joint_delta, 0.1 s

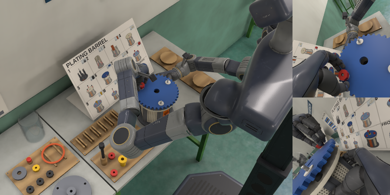R joints 33 23 -45 44 109 -74 -33, 457 -34 85, -39 91 -14, 92 39 0, 87, tips 15 -7 124, 21 94 126, 4 94 126, -12 94 122, -28 91 108. L joints 36 62 -83 83 82 -62 -36, 498 43 179, 0 1 -100, -24 97 1, 34, tips 15 -22 124, 24 -71 126, 6 -72 126, -10 -40 66, -21 -39 60. Torso joints 717. Base. Camera -102 819 1331, 37 -50 -78, -79 -61 2

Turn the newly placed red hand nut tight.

R498501500498501499499485t499528503i499482501m500492499r500496500l500500501 L523488483549416533642488t500496499i500503499m500502499l500500500 B500500500
